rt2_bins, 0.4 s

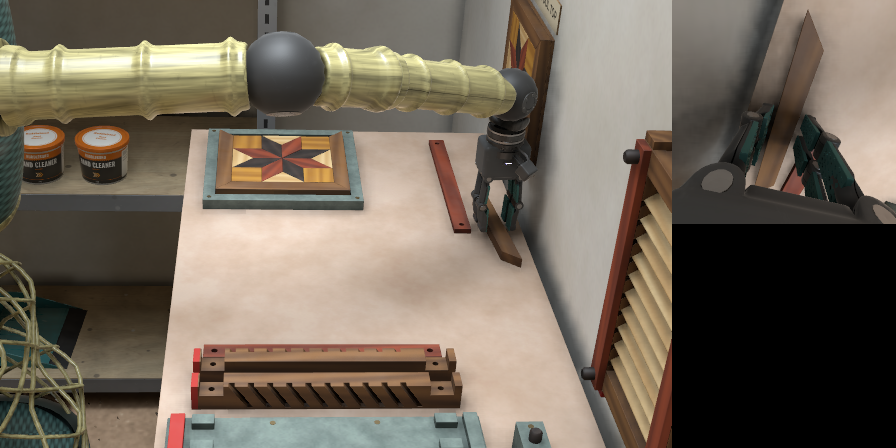R 989 -85 32, 0 0 -100, -100 0 0, 38. Base. Camera 407 -1704 1005, 16 85 -51, 99 -16 4

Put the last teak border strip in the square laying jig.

0 128 128 127 128 128 128 202 128 128 128
